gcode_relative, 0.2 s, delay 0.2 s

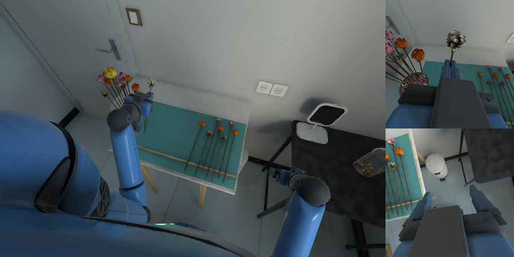R 459 -220 179, 53 0 -85, 0 -100 0, 94. L 530 401 326, 92 14 -38, 8 -98 -17, 4. Base. Head 22 54. Camera 98 27 834, 55 22 -81, 37 -93 0

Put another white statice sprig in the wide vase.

T2 G91 G1 X-2.4 Y23.8 Z13.6 A1.4 B-7.3 C-0.7 S0.0
